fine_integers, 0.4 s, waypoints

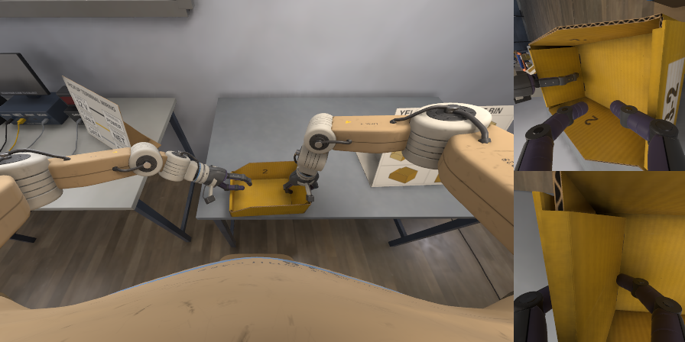R 383 -157 834, 7 -5 -100, -4 100 -5, 38, tips 0 -26 145, 0 28 145. L 377 43 888, 8 -77 -63, 3 63 -77, 26, tips 0 21 146, 0 -21 147. Base. Head 0 57. Camera 84 0 1435, 54 0 -84, 0 -100 0
38306,-15726,83443,-700,30696,-799,3767,0,-2639,14494,0,2788,14548,37717,4317,88797,-165,27625,-13072,2593,0,2124,14603,0,-2128,14697,0,0,0,-13,9950

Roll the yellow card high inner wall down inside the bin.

38383,-15866,83292,-740,30706,-1035,1212,0,-1662,14380,0,1489,14367,37691,4428,87723,-111,27512,-13423,3929,0,3466,14794,0,-2116,14703,-4,13,1,-14,9946
